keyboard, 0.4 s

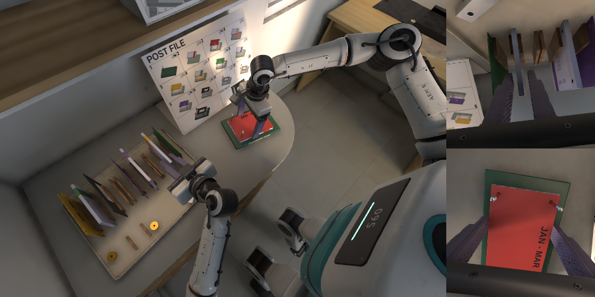R 123 649 438, 0 100 0, -45 0 89, 103. L -146 603 257, -64 49 60, -68 0 -73, 24. Camera 1507, 4 89 45, 100 -5 0

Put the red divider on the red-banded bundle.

R> z14 L> x24
